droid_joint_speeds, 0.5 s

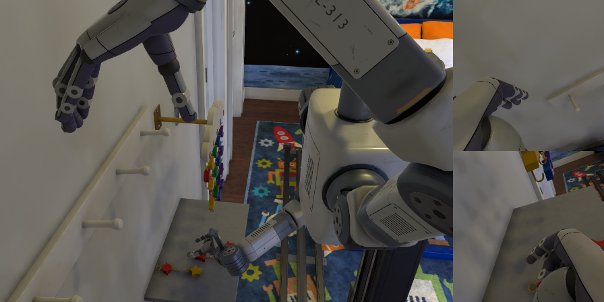R joints -8 8 -31 82 118 81 -1, 427 -255 85, 82 -24 -53, -31 -95 -5, 37, tips 15 11 125, 16 83 126, 7 44 74, -10 40 66, -21 39 60. L joints 0 136 43 73 125 -96 15, 413 369 921, 0 0 -100, -100 0 0, 96, tips 15 12 123, 21 -106 124, 4 -106 125, -13 -107 122, -28 -104 102. Torso joints 940. Base. Camera 310 763 1120, 1 -85 -53, -100 -1 0

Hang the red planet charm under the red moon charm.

[0.52, -0.30, 0.18, -0.52, 0.48, 0.19, -0.65, 0.61, 0.000, 0.000, 0.000, 0.000, 0.000, 0.000, 0.000, 0.000, 0.000, 0.000, 0.000, 0.000, 0.000, 0.000, 0.000, 0.00, 0.00, 0.00, 0.00, 0.00, 0.00, 0.00, 0.00, 0.000, 0.000, 0.000, 0.000, 0.000, 0.000, 0.000, 0.000, 0.000, 0.000, 0.000, 0.000, 0.000, 0.000, 0.000, 0.000, 0.000, 0.000, 0.000]
